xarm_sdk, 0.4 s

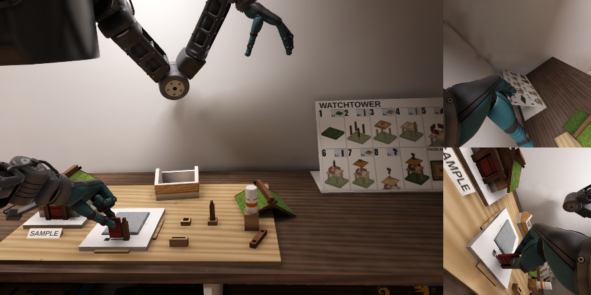R 98 -16 74, 61 7 -79, 1 99 10, 0, tips 15 39 124, 16 54 126, 7 45 63, -10 43 56. L 487 315 432, 0 0 -100, -100 0 0, 96, tips 15 12 123, 21 -106 124, 4 -106 125, -13 -107 122. Base. Camera 405 -710 456, -6 96 -29, 100 5 -4
right.set_servo_cartesian([98.3, -16.3, 74.3, 172.8, 37.5, 174.7])
right.set_gripper_position(0)
right.move_thumb(15.1, 39.1, 124.0)
right.move_index(16.2, 54.0, 125.8)
right.move_middle(6.7, 44.7, 62.6)
right.move_ring(-9.9, 43.0, 55.6)
left.set_servo_cartesian([487.3, 314.9, 432.2, 180.0, 0.0, -90.0])
left.set_gripper_position(850)
left.move_thumb(15.0, 12.0, 123.1)
left.move_index(21.1, -105.6, 124.2)
left.move_middle(4.0, -106.2, 125.3)
left.move_ring(-12.6, -106.9, 121.5)
base.move(0.0, 0.0, 0.0)

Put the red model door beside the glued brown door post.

right.set_servo_cartesian([98.3, -15.7, 65.7, 172.7, 37.5, 174.7])
right.move_thumb(16.1, 50.7, 120.1)
right.move_index(18.2, 42.2, 121.6)
right.move_ring(-9.9, 42.2, 56.1)
base.move(-0.1, 0.0, 0.0)
